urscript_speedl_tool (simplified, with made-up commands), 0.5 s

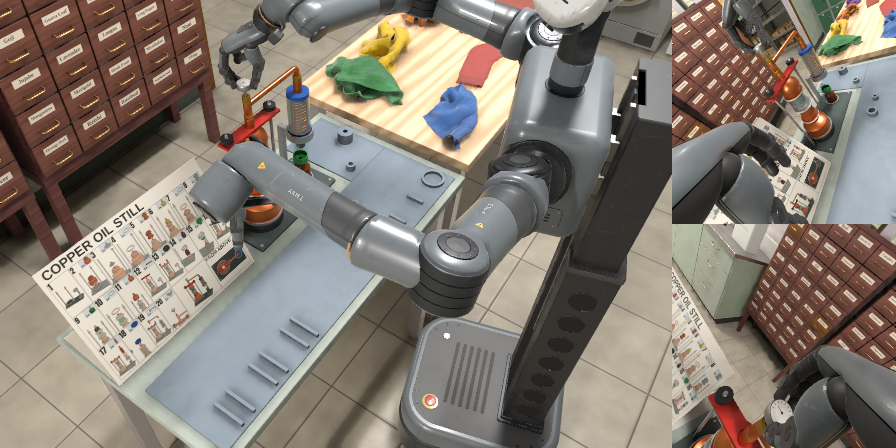R -194 755 1078, -1 100 -3, -98 0 21, 23, tips 18 25 123, 25 65 124, 6 64 124, -14 42 57. L -187 839 745, 0 100 0, 29 0 -96, 56, tips 17 -11 124, 27 -83 125, 6 -83 125, -13 -40 67. Base. Camera 1956, 0 74 67, 100 0 0

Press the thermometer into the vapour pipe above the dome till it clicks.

right: speedl(in_tool([0.000, 0.000, 0.019, 0.00, 0.00, 0.00]), a=5)
right: rq_move(234)
right: set_thumb([-0.002, -0.002, 0.002])
right: set_index([0.000, 0.000, 0.000])
right: set_middle([0.000, 0.002, 0.002])
right: set_ring([0.000, 0.000, 0.000])
left: speedl(in_tool([0.000, 0.000, 0.000, 0.00, 0.00, 0.00]), a=5)
left: rq_move(107)
left: set_thumb([0.000, 0.000, 0.000])
left: set_index([0.000, 0.000, 0.000])
left: set_middle([0.000, 0.000, 0.000])
left: set_ring([0.000, 0.000, 0.000])
set_base([0.000, 0.000, 0.000])
